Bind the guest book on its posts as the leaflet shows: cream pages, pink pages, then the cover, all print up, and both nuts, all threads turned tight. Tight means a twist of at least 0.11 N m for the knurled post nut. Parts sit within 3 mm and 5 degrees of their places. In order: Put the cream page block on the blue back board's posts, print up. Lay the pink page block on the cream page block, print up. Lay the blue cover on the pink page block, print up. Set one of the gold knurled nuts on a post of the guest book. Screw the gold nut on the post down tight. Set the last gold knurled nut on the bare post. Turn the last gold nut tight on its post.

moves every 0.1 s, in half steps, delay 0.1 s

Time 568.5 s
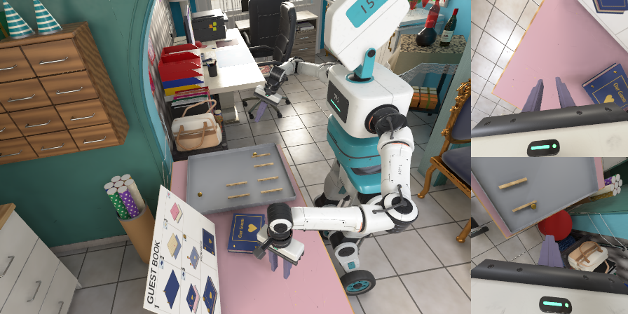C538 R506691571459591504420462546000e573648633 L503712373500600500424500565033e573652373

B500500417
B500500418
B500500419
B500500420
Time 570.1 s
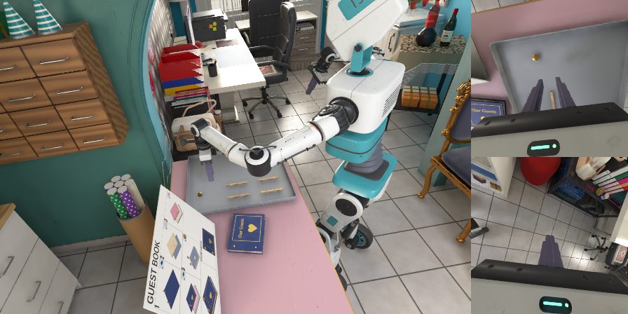C538 R582691628473591531473462589000e670649630 L445712486500600500489500599033e499651435

hold
hold
hold
hold
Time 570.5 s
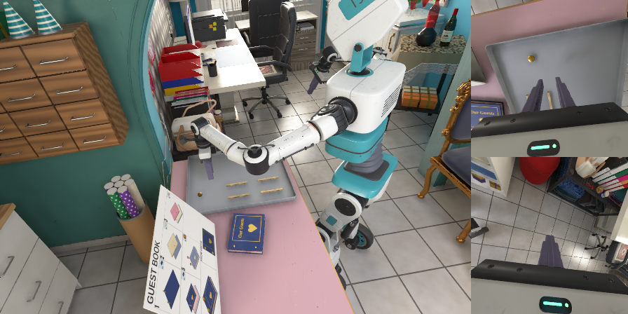C538 R582691629473591531473462589000e670649630 L445712487500600500490500599033e499651435

L484502483
L465506465500498500500
L449508450
L444508445500498500500
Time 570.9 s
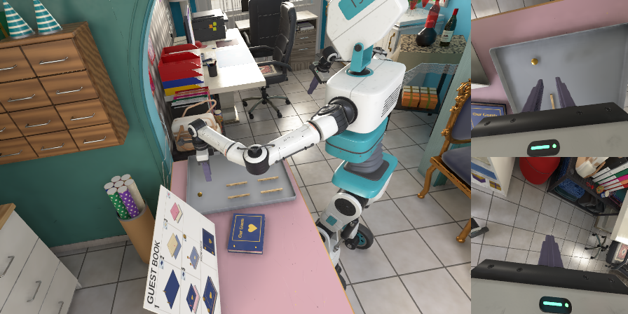C538 R582691629473591531473462589000e670649630 L441712483500600500489500599033e499651435

L454506451
L468506466
L482504484
hold
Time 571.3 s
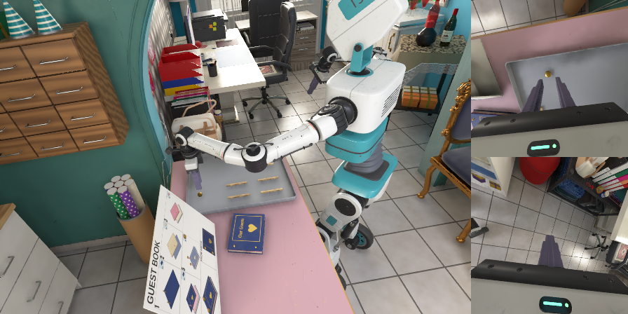C538 R582691629473591531473462589000e670649630 L431714473501600500488500599033e497651439

L500500500
hold
hold
hold
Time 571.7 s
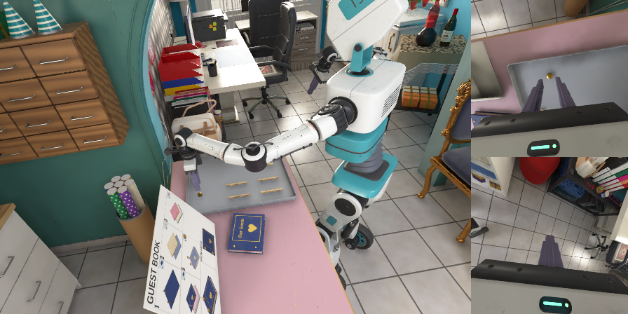C538 R582691629473591531473462589000e670649630 L430714473500600500488500599033e497651438

hold
L498520500
L496542501
L499550502
L500544502
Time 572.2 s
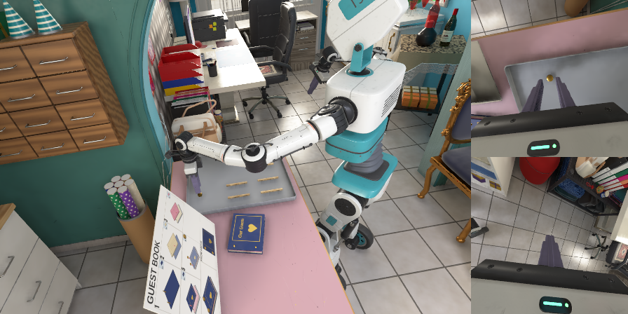C538 R582691629473591531473462589000e670649630 L430720473500600500488500599033e497652439

L500538500
L500532498
L500520500
L500506500
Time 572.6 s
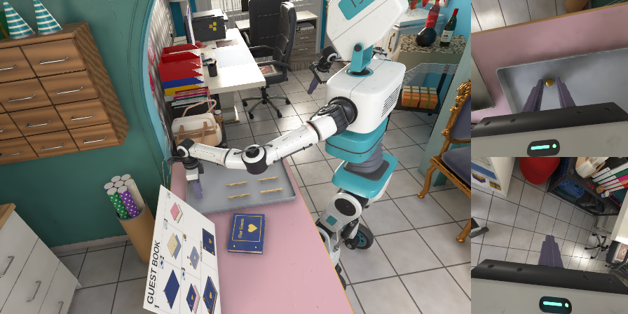C538 R582691629473591531473462589000e670649630 L430728473500600500488500599033e497655440

hold
L500498500500500500480
hold
hold
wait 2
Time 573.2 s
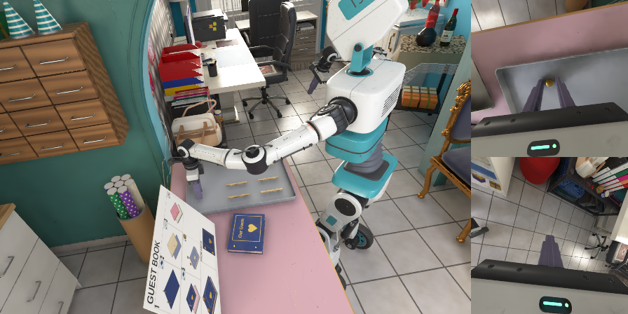C538 R582691629473591531473462589000e670649630 L430728473500600500488500599019e497655440

hold
hold
L500500500500500500492
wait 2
L500478500
L500454502500498500500
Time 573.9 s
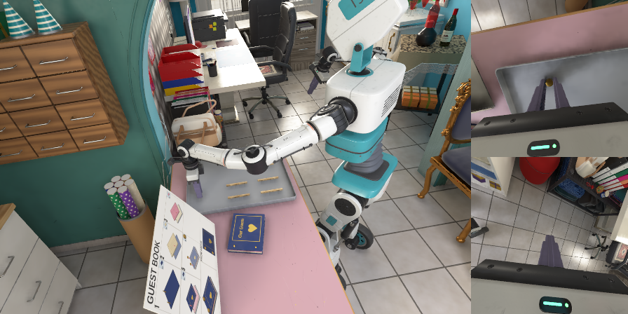C538 R582691629473591531473462589000e670649630 L430726473500600500488500599019e497655440

L501436506500496502500
L503430514501492504500
L505432532502484510500
L509444547505476513500
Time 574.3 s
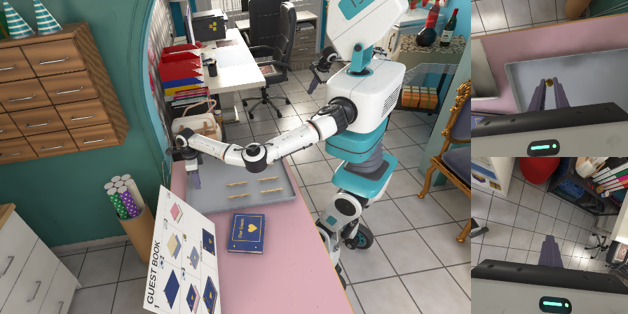C538 R582691629473591531473462589000e670649630 L431712476496600501481498598019e498651437

L511460555507472513500
L512476559507470513500
L513488563507470513500
L513494565509468510500
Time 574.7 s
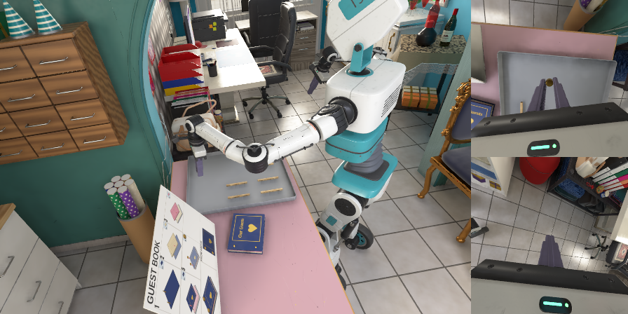C538 R582691629473591531473462589000e670649630 L433706487486599503463492593019e498650436

L515500566510466506500
L517506566509466502500
L519512565505466497500
L519514565504466493500
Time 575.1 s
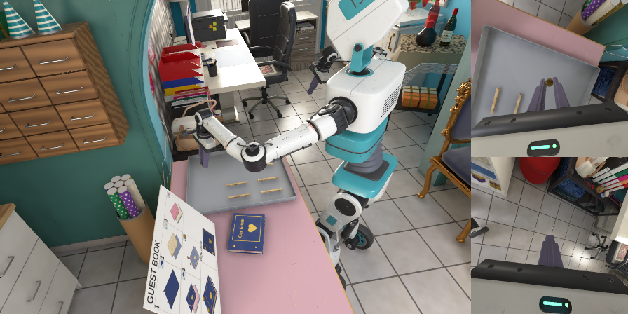C538 R582691629473591531473462589000e670649630 L436706501481598505442485580019e497652440

L519516565504468491500
L521520563504468489500
L521522563502468489500
L522524561499468488500
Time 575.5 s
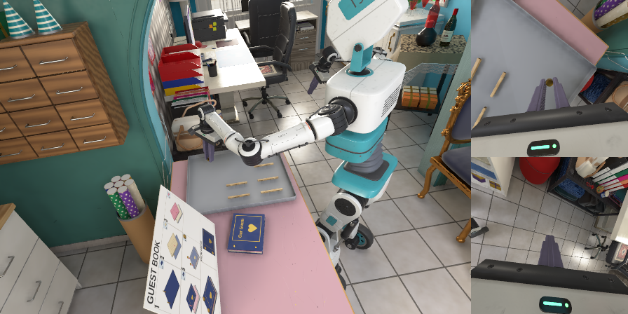C538 R582691629473591531473462589000e670649630 L442711517489599503421489560019e494656456

L521522557499470486500
L518522551499472486500
L513518540498480490500
L510512526499486494500
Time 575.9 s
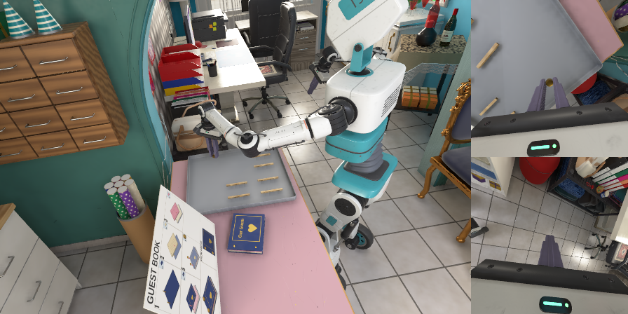C538 R582691629473591531473462589000e670649630 L445715527498600501410498544019e494658467

L505504513
hold
L500500500500500500500
hold
B499500501
B495500510
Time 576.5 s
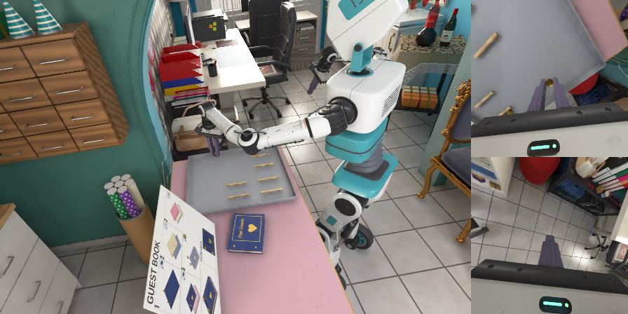C538 R582691629473591531473462589000e670649630 L446716530500600500408500540019e494658472

B486500525
R500498498 B476499542
R499496496 L501498494 B469498555
R499498496 B465498563
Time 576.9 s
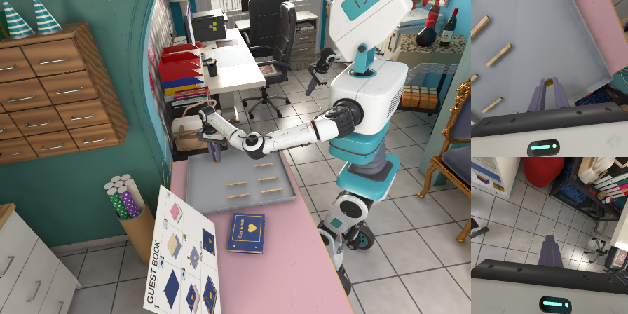C538 R576691621470591528465462586000e662649630 L450716509500600500405500531019e505658452

B463498565
B465498561
L502498500 B471498553
B478499539
